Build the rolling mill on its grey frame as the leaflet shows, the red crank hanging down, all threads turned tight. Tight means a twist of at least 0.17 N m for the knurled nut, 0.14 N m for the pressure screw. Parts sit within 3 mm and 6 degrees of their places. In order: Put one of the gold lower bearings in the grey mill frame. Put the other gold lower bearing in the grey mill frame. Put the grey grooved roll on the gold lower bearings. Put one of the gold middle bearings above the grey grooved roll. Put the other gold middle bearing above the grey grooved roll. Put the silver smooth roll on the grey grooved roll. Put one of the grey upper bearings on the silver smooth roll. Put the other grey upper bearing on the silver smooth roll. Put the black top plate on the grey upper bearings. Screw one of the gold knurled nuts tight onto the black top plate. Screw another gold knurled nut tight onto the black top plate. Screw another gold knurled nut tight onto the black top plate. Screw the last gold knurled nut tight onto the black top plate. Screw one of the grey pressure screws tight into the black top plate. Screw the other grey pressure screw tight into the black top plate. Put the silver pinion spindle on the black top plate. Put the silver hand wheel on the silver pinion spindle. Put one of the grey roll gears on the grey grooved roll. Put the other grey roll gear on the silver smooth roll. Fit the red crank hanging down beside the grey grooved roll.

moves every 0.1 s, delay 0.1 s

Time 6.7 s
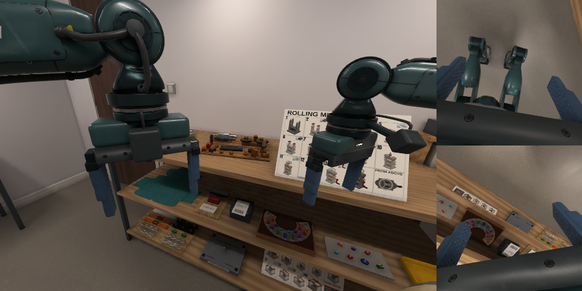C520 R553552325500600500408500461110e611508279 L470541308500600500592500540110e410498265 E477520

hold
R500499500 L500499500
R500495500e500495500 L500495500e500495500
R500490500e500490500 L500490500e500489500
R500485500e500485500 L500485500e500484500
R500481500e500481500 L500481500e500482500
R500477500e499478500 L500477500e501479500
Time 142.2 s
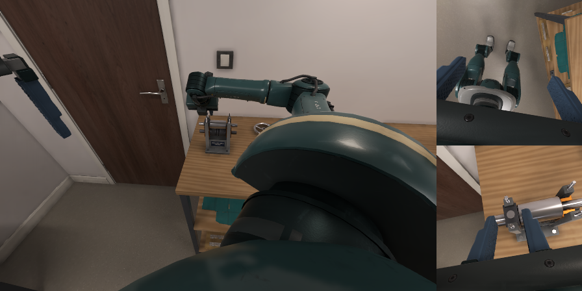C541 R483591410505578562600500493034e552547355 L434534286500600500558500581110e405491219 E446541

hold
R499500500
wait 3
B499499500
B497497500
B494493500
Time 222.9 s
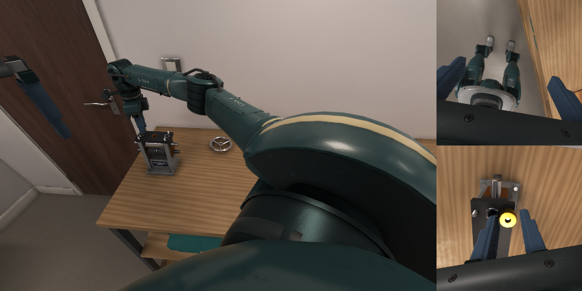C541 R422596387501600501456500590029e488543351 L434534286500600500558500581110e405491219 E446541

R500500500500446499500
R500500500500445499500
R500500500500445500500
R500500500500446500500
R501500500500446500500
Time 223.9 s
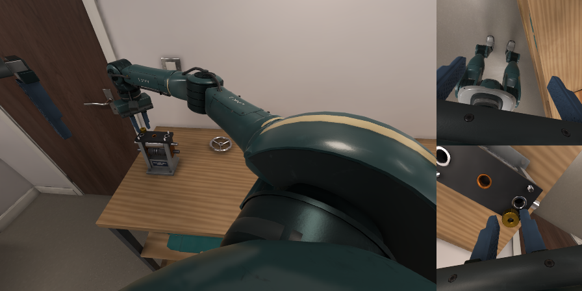C541 R422596387501600501432502427029e488542351 L434534286500600500558500581110e405491219 E446541

hold
hold
R500500500500523500481
R500500500500546501500
R500500501500554501500
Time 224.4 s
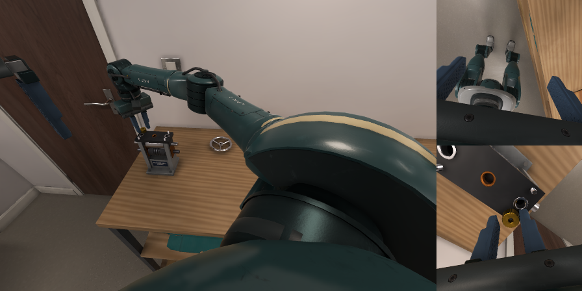C541 R422596387501600501419501442022e488542351 L434534286500600500558500581110e405491219 E446541

R501500502500554500500
R501500502500554500500
R501500502500555501500
R501500502500555501500
R501500502501555500500
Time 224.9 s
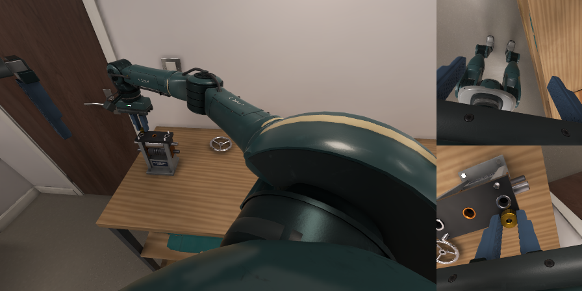C541 R422596387500600500408500538021e488543351 L434534286500600500558500581110e405491219 E446541

R501500502501555500500
R501500502501555500500
R501500502501555500500
R501500502501555501500
R501500502501555501500
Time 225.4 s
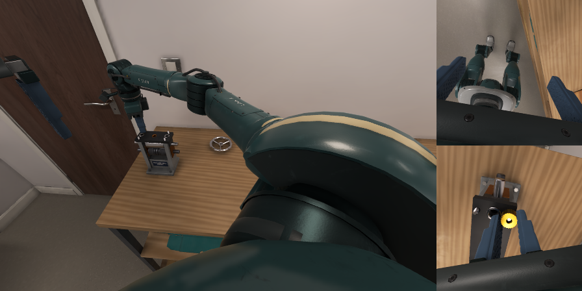C541 R422596387501600500485500599021e488543351 L434534286500600500558500581110e405491219 E446541

R501500502500555500500
R501500502500555500500
R501501502500555500500
R501501502500555500500
R501501502501555500500
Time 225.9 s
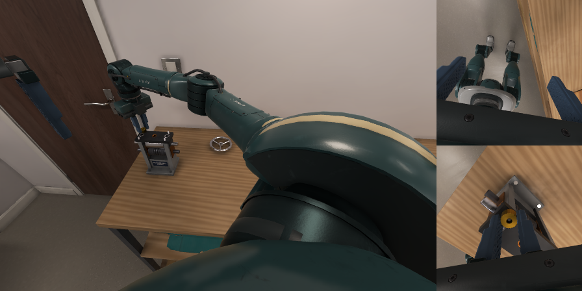C541 R422596387500600501576499565021e488544351 L434534286500600500558500581110e405491219 E446541

R501501502501555500500
R501501502500555500500
R501501502500555500500
R501501502501555500500
R501501502501555500500
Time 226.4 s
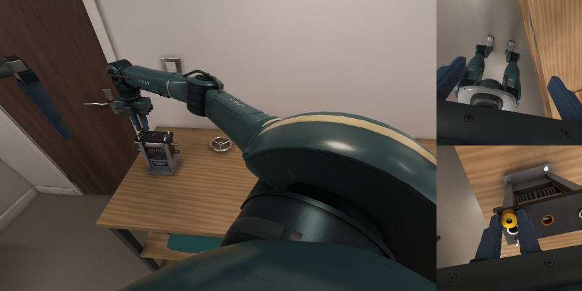C541 R422597387501600501595500469021e487544351 L434534286500600500558500581110e405491219 E446541

R501501502501555501500
R501501502500555501500
R501501502500555500500
R501501502500555500500
R501501502500551500500
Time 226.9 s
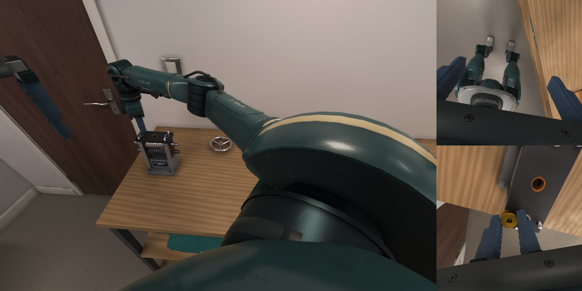C541 R422597387500600501523501403021e487545351 L434534286500600500558500581110e405491219 E446541

R501501502500532500500
hold
hold
R501501502500501500500
hold
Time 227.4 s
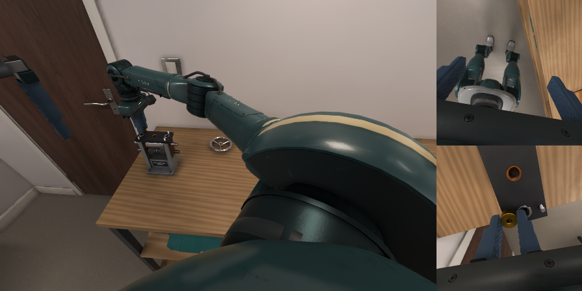C541 R422597387500600501485501401021e487545351 L434534286500600500558500581110e405491219 E446541

hold
R500500500
hold
hold
hold
R500500501500500500510
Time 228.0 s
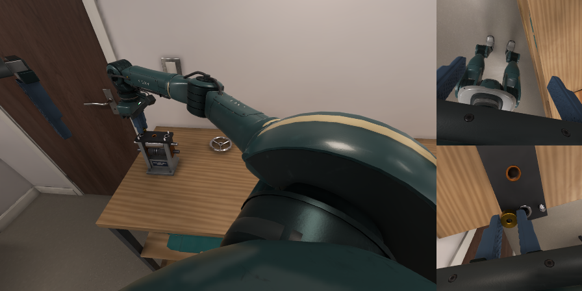C541 R422597387500600501484501401021e487545351 L434534286500600500558500581110e405491219 E446541

R500500501500500500507
R500500500500498500500
R500500500500480500500
R501501501500457500500
R501501501500444500500
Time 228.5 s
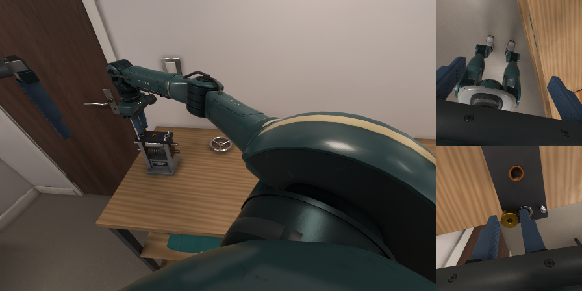C541 R422597387500600501505501400028e487545351 L434534286500600500558500581110e405491219 E446541

R500500500500442499500
R500500500501442499500
R500500500500442500500
R500500500500441500500
R500499500500441500500
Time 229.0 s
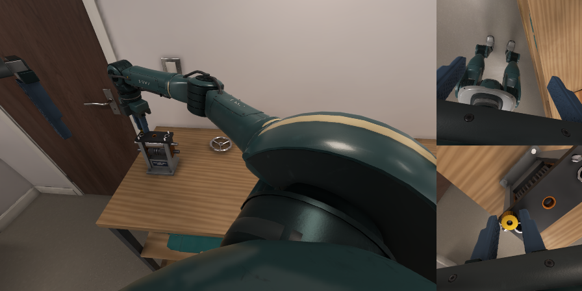C541 R422597387501600501591500458028e488544351 L434534286500600500558500581110e405491219 E446541

R500500500500441500500
R500500500500442500500
R500500500500442500500
R500499501500442500500
R500500501500441499500
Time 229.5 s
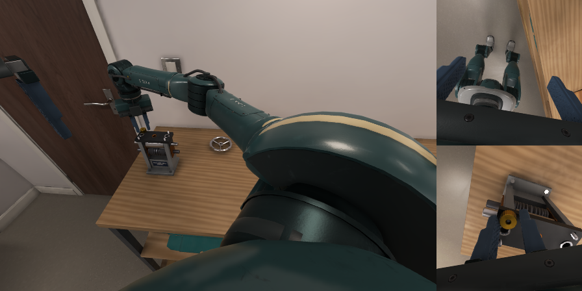C541 R422597387500600501578499562028e488543351 L434534286500600500558500581110e405491219 E446541

R500500500500441499500
R500500499500441500500
R500500500500441500500
R500500500500442500500
R500500500500442500500
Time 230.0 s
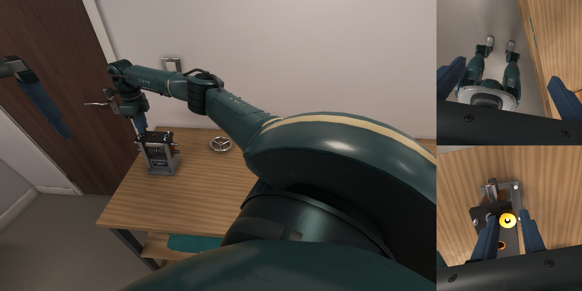C541 R422597388501600501480499598028e488543351 L434534286500600500558500581110e405491219 E446541

R500500500500441500500
R500500500500441499500
R500500500500442499500
R500500500500442500500
R500500500500442500500
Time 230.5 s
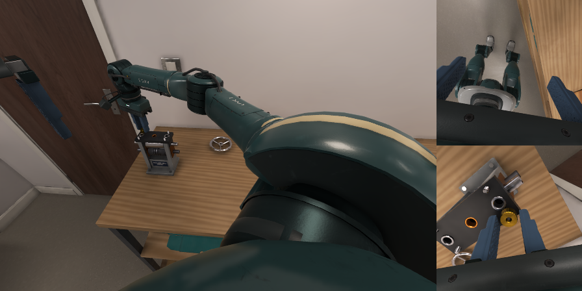C541 R422597387501600501404500527028e488543351 L434534286500600500558500581110e405491219 E446541

R500500500500441500500
R500500500500441500500
R500500500500443499500
R500500500500462499500
R500500500500485500500
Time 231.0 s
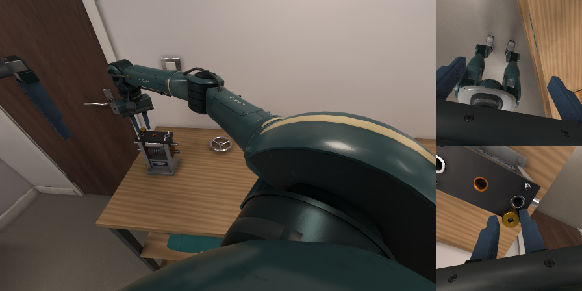C541 R422597387501600501429501429028e487542351 L434534286500600500558500581110e405491219 E446541

R500500500
hold
R500500500500501500482
R500500500500518500500
R500500500500540500500
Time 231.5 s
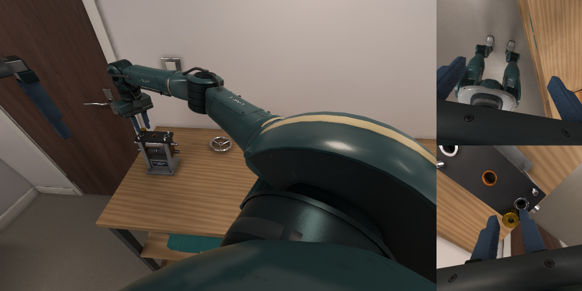C541 R422597387500600501431501427022e488542351 L434534286500600500558500581110e405491219 E446541

R501500502500552500500
R501500502500555500500
R501500502500555500500
R501500502500555501500
R501500502501556501500
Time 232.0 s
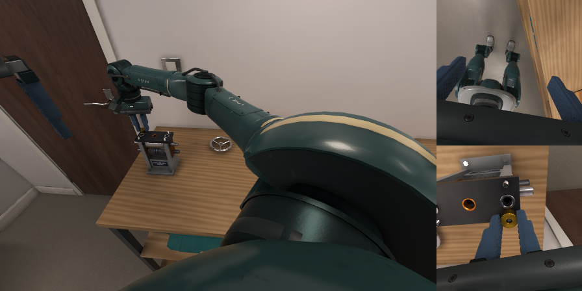C541 R422597387501600500401501514021e488543351 L434534286500600500558500581110e405491219 E446541

R501500502501556500500
R501500502500555500500
R501500502500555500500
R501500502500555500500
R501500502500555500500
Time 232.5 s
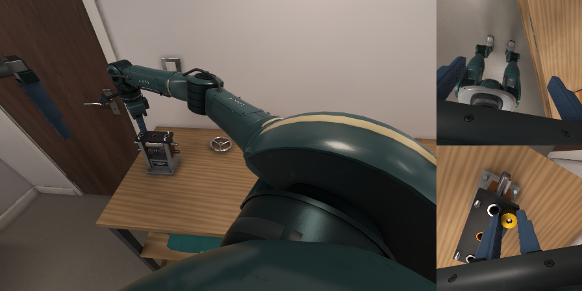C541 R422597387500600500460500592021e488543351 L434534286500600500558500581110e405491219 E446541

R501500502500555500500
R501500502500555500500
R501500502500555500500
R501500502500556500500
R501501502500555500500
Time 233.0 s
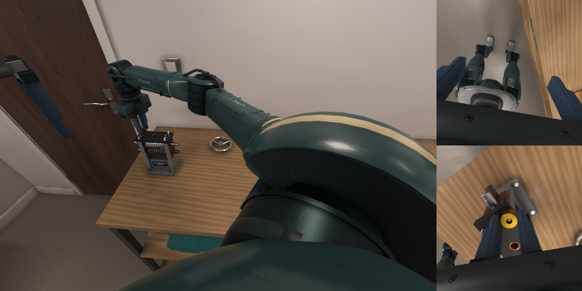C541 R422597387500600501558499582021e488543351 L434534286500600500558500581110e405491219 E446541

R501501502500555500500
R501501502500555501500
R501501502501555501500
R501501502500556500500
R501501502500555500500
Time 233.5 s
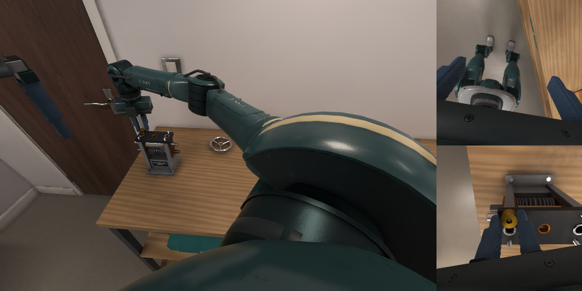C541 R422597387500600501600500494021e488544351 L434534286500600500558500581110e405491219 E446541

R501501502500555500500
R501501502500556500500
R501501502500556500500
R501501502500555500500
R501501502500555500500
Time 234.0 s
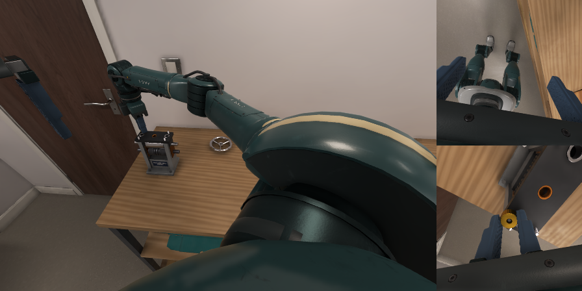C541 R422597387500600501546501411021e488544351 L434534286500600500558500581110e405491219 E446541

R501501502500553500500
R501501502500536500500
R501501502500516500500
hold
hold
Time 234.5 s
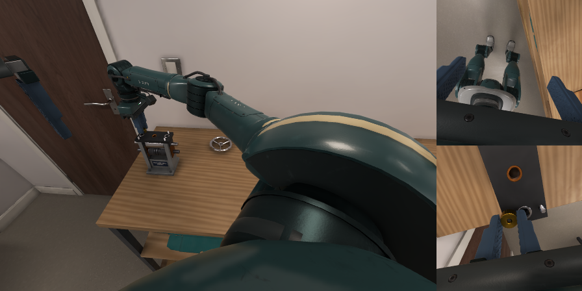C541 R422597387500600501485501401021e487545351 L434534286500600500558500581110e405491219 E446541

R500500500
hold
hold
hold
R500500501500500500510
R500500501500500500507
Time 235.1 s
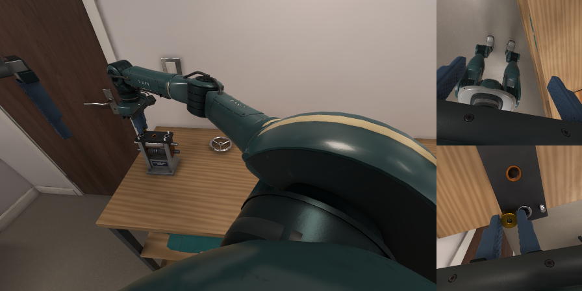C541 R422597387500600501485501401021e487545351 L434534286500600500558500581110e405491219 E446541

hold
hold
hold
R500500500500485500500
R501501500500463500500
